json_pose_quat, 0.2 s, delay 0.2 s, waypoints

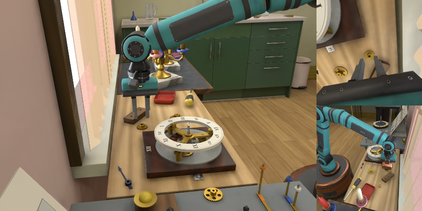R 812 150 50, 0 0 -100, 94 35 0, 28. Camera 548 897 417, 24 -89 -39, -97 -25 -3
{"arm": {"position": [0.812, 0.150, 0.050], "rotation": [0.001, -0.568, -0.823, 0.000], "gripper": 0.028}}

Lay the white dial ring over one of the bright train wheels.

{"arm": {"position": [0.772, 0.181, 0.120], "rotation": [0.000, -0.565, -0.825, 0.003], "gripper": 0.090}}
